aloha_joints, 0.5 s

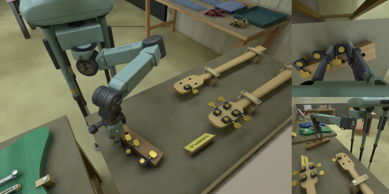R joints -59 108 81 116 68 89 30, 646 -17 60, -2 -3 -100, -100 -4 2, 36. Torso joints 620. Base. Camera 1001 -50 665, -62 30 -73, 45 89 -1
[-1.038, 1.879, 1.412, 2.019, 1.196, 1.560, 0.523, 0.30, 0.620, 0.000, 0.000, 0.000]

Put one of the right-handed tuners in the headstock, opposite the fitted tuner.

[-1.039, 1.898, 1.382, 2.002, 1.165, 1.583, 0.521, 0.00, 0.620, 0.000, 0.000, 0.000]
